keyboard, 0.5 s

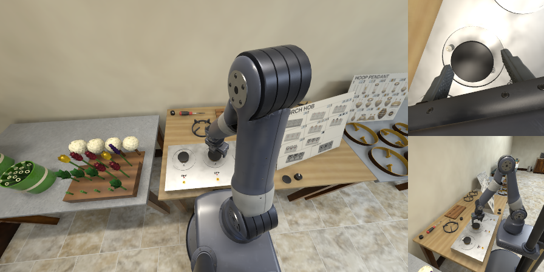R 74 646 372, 13 98 16, 78 0 -62, 78. Base. Camera 778, 0 81 59, 100 0 0

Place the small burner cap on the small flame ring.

> d121 r14 s36 k4 q8 j1 x15
